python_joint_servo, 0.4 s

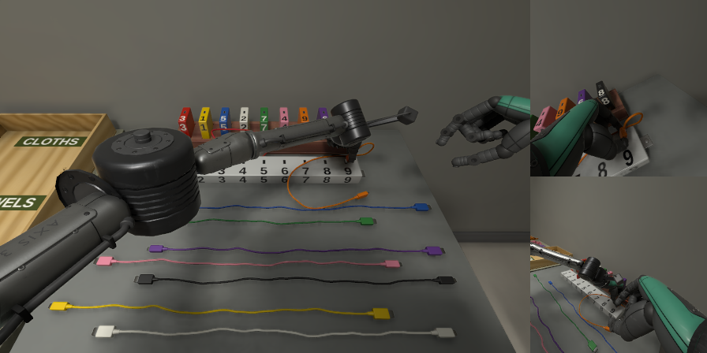R joints -4 51 30 116 99 -73 -5, 423 -304 236, 3 57 -82, 90 34 27, 14, tips 15 27 124, 15 67 125, 6 44 74, -10 40 66, -21 39 59. L joints 78 -14 -91 47 42 -53 80, 587 -216 64, 2 -28 -96, -100 1 -2, 5, tips 16 -33 125, 16 -61 126, 7 -45 63, -10 -43 56, -22 -42 50. Torso joints 270. Base. Head 0 44. Camera 123 0 520, 65 0 -76, 0 -100 0
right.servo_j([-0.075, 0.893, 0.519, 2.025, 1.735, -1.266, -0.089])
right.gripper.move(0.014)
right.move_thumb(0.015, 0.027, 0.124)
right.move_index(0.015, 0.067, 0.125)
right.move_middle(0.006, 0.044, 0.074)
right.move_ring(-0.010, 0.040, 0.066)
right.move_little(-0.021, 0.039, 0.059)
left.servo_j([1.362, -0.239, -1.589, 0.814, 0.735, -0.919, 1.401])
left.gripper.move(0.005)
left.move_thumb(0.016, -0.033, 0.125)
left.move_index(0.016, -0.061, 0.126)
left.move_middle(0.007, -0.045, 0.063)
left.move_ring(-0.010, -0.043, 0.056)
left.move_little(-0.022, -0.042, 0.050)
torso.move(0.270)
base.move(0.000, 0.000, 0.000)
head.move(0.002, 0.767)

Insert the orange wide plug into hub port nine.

right.servo_j([-0.074, 0.894, 0.518, 2.025, 1.735, -1.265, -0.089])
right.move_index(0.015, 0.067, 0.126)
right.move_middle(0.006, 0.044, 0.073)
right.move_ring(-0.010, 0.040, 0.065)
right.move_little(-0.021, 0.040, 0.059)
left.servo_j([1.361, -0.206, -1.592, 0.862, 0.719, -0.933, 1.430])
left.gripper.move(0.000)
left.move_thumb(0.016, -0.051, 0.119)
left.move_index(0.019, -0.043, 0.120)
left.move_ring(-0.010, -0.043, 0.057)
